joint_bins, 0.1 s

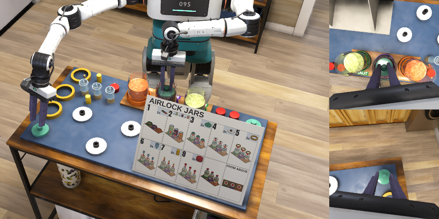R joints 87 52 -83 48 -103 76 -151, 624 -556 85, 27 -17 -95, -54 -84 -1, 38. L joints 104 3 -94 87 94 -86 81, 455 -58 137, 17 -1 -98, -4 -100 0, 22. Torso joints 378. Base. Camera 1689 -67 1318, -69 0 -73, -4 100 4

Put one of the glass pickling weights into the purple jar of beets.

127 129 128 129 128 127 129 76 128 128 128 128 128 128 128 75 128 128 128 128
